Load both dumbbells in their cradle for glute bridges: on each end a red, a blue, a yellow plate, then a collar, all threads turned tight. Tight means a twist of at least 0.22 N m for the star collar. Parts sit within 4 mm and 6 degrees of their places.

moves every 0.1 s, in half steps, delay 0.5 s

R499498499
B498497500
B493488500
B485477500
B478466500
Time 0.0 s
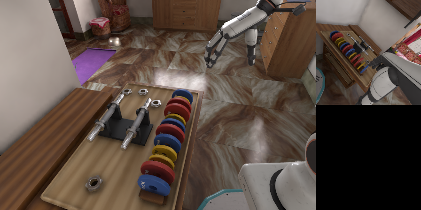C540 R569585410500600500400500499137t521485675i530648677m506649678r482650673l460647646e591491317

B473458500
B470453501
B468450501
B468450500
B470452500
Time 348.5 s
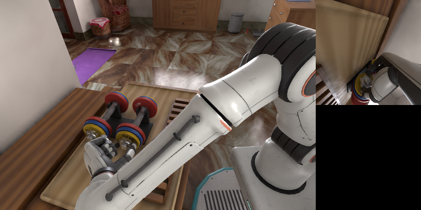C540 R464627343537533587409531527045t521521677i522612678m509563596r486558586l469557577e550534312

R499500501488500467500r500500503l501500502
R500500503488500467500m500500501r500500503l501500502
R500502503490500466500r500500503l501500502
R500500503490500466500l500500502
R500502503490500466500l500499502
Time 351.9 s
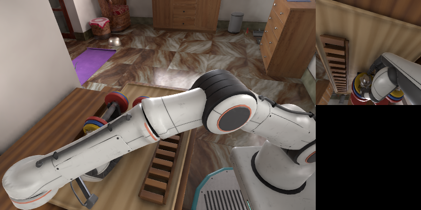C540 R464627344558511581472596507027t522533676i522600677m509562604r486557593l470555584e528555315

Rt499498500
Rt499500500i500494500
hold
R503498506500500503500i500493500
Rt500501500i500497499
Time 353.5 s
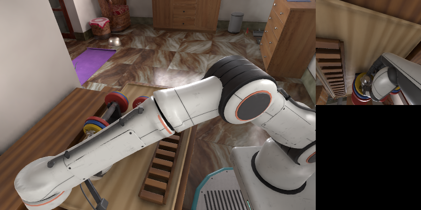C540 R465627344555518581450585515019t517538675i523595678m509561596r486557586l470557578e536546315

Rt506532491i504471490m500501497r499501497l500501498
Rt504522495i503479494m500501499r500501499
R503498500t501507499i501494499m500500501r500500501l500500501
Rt501499500i501500500
Rt500499500i500501500
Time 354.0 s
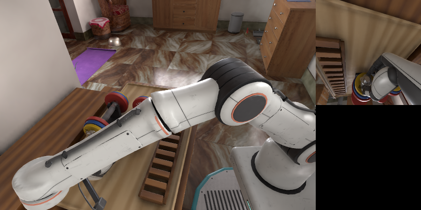C540 R464627344557515581458590513021t520536676i521593678m509562590r486559581l469559573e533549315

R501498499t501498500i500501500
Rt501497500i500502500
Rt502494500i500506500m500499503r500499502l501499502
Rt503489500i500513499m500499508r500499506l501497504
R499498499t504487500i500517499m500500509r500499505l500499503
R491496487t502492500i500511500m500500509l501497505
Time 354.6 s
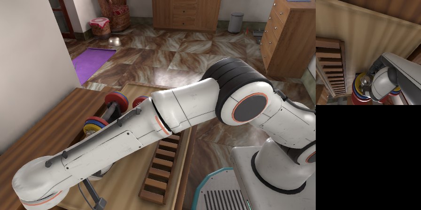C540 R465627344557516581457590513025t518534676i522596678m509562591r486559582l469559574e533549315

R483490472t501499500i500502500m500500506r500500503l501498504
R477480461t500503500m500500504l501498504
R482468460t499503500r500500503
R502448479r500500503l500500502
R523430498m500500501r500500503l500501502
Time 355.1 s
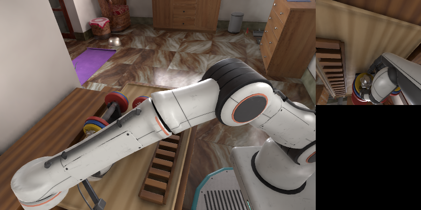C540 R463627342557516581457589513047t522520676i522613678m509561602r486557587l469556580e532550314

R536414510r500500503
R541408511l501501501
R543404512
R545404513
R543406514
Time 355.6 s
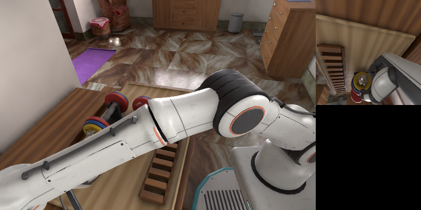C540 R462616336557516581457589513042t521523676i522611678m509561605r486557592l469555583e533550312

R542412513
R536430510
R528454510
R517488506
R510512505
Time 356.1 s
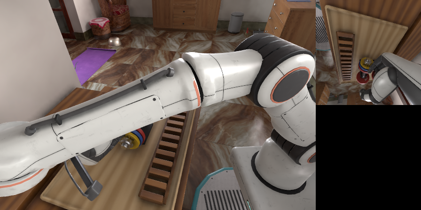C540 R474588339556517581456589512042t521523676i522611678m509561605r486557594l470556584e547536315

R506512503
hold
hold
hold
hold
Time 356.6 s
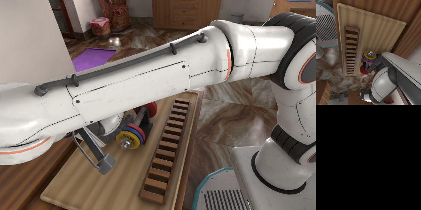C540 R479582340557516581457589512042t521523676i522611678m509561605r486557594l470556584e552531317

hold
hold
hold
hold
hold
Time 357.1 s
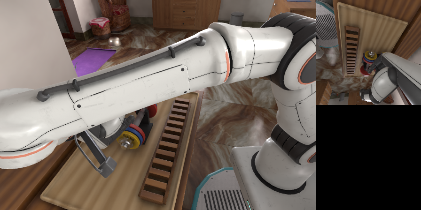C540 R479582340557516581457589513042t521523676i522611678m509561605r486557594l470556584e552531317

hold
hold
hold
hold
hold
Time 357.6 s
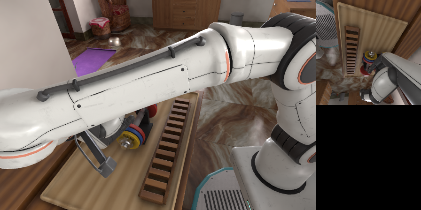C540 R479582340557516581457589513042t521523676i522611678m509561605r486557594l470556584e552531317

done
